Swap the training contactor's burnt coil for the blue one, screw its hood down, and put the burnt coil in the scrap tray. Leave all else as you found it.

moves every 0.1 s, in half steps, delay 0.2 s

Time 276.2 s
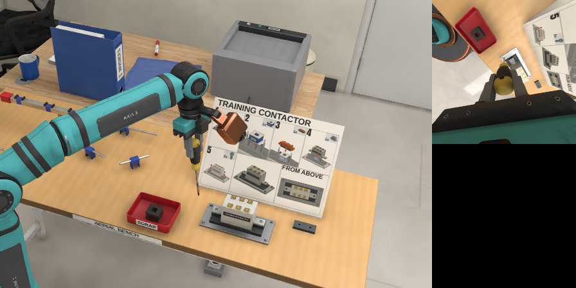C539 R495748540513599493546500589031

R385516531501368487500
R383518531503368486500
R383518531506368487500
R381518532508368488500
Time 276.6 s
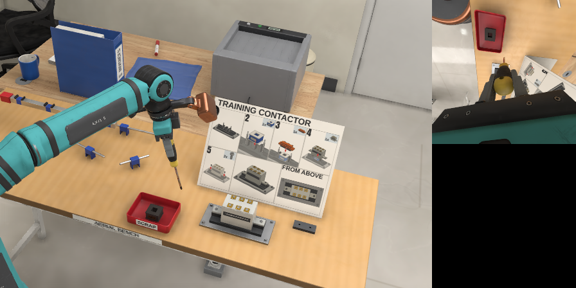C539 R477751545521598504476501597031

R380516533512368491500
R378516534512368493500
R375516532513366495500
R374518531514366499500
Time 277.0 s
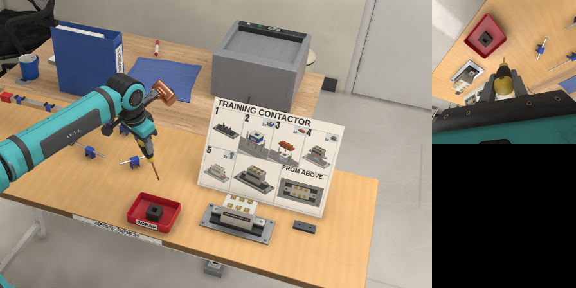C539 R459754551517596522418501558031

R372516529515366500500
R371516528514368503500
R372516525515368505500
R376520519514368509500
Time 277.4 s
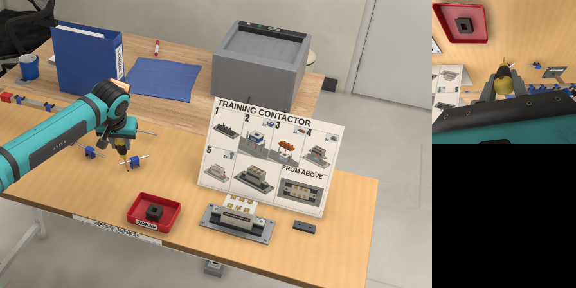C539 R439757556498594534401501489031

R386528515511368513500
R407540509510374513500
R429550505507382512500
R455556501504402511500
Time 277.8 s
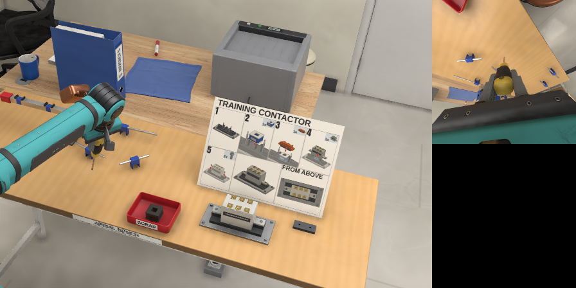C539 R421761558471591529432501427031

R475558497502424510500
R488550496501452508500
R494540496
R497524497
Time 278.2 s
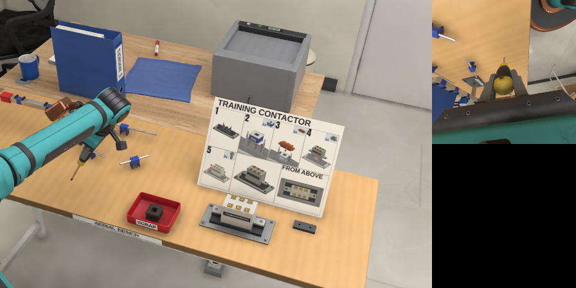C539 R415771559456589513472501404031

hold
hold
hold
R499498498500498500500
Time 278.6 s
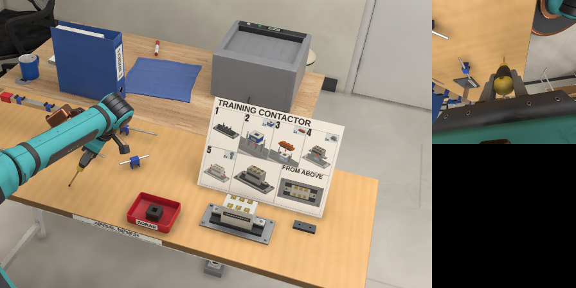C539 R415774558455588512476500403031

hold
hold
R505500496500500500508
R513506495
R530516490
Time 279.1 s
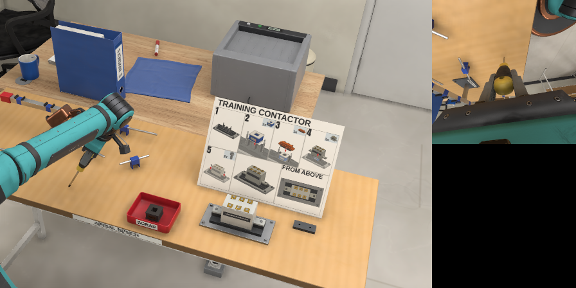C539 R415774558455588511477500403031

R547530488
R561546485500500500508
R566560482501500502500
R568572482
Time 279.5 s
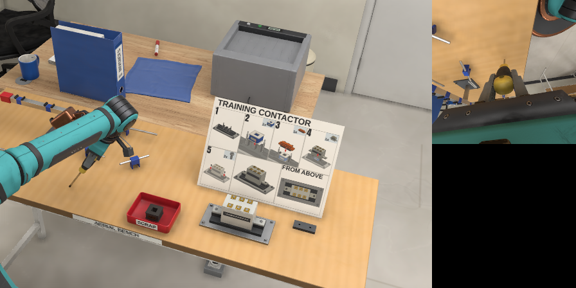C539 R420777557454588511477500403032

R564582483
R554586485500500500500
R545588489
R534586489
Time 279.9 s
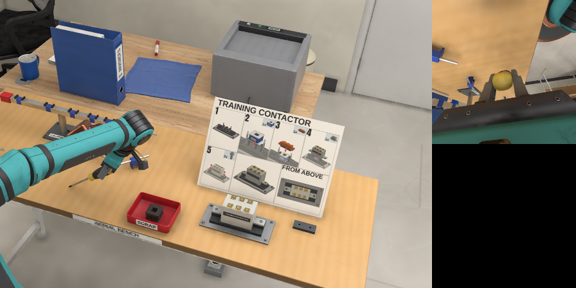C539 R430788555452587512477501403032

R525578492500500500500
R517564493
R509550496
R505532496
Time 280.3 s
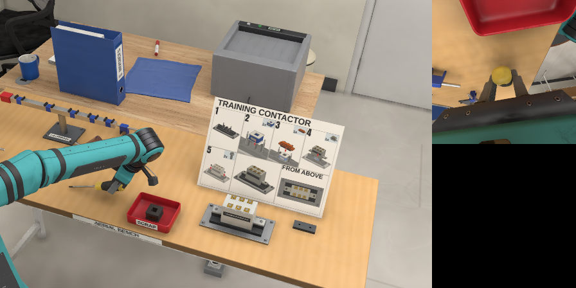C539 R436801554451587512477501403032

R503518497
hold
hold
hold
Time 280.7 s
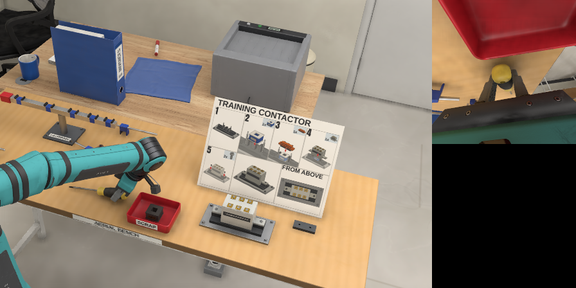C539 R437807553451587512477500403032

hold
R499498498500500500518
hold
hold
hold
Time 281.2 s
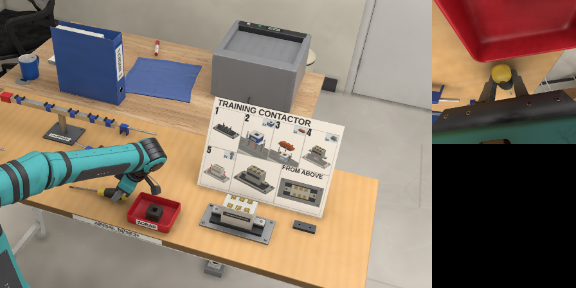C539 R437807553451586512477500403048

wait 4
R500500500
hold
hold
R499476498
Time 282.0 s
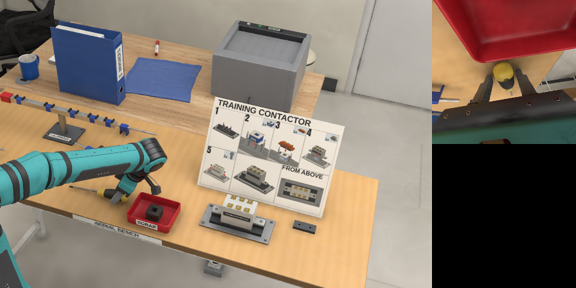C539 R437807553451586512477500403050

R499450498499500498530
R501412497498500490500
R503388497494500479500
R507378497490500459500
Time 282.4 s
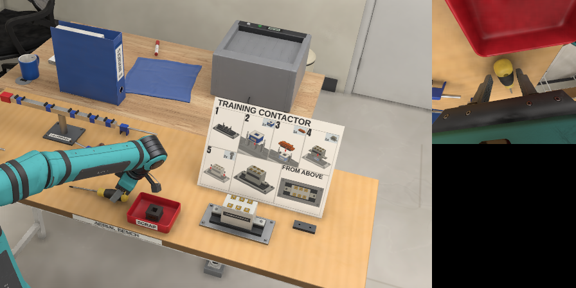C539 R437802553452587511477500403073

R511384496485500441500
R515402494485500435500
R515418494487500436500
R511438496491500450500
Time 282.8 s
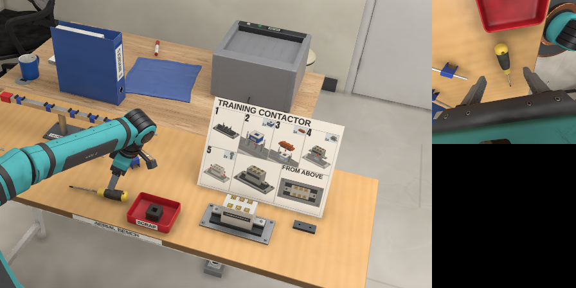C539 R439784553476597505477499403080

R507456497493500466500
R504474499496500480500
hold
hold
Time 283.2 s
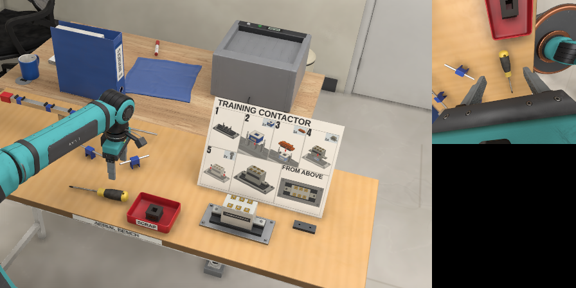C539 R440776552499600500477500403080

hold
hold
hold
hold
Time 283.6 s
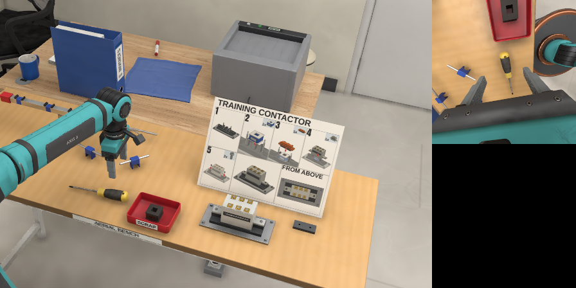C539 R441776552500600500477500403080

hold
hold
hold
hold
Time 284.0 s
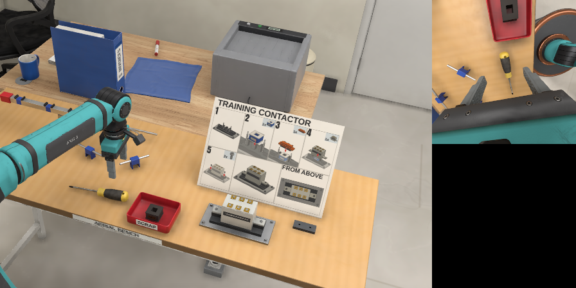C539 R441776552500600500477500403080

hold
hold
hold
hold
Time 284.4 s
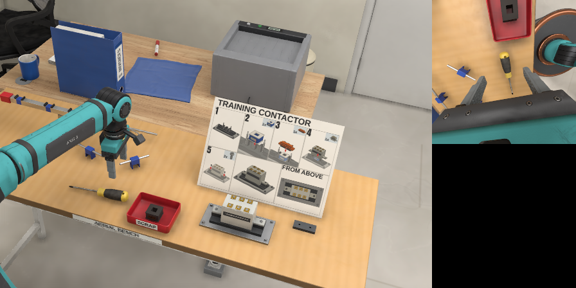C539 R441776552500600500477500403080

done
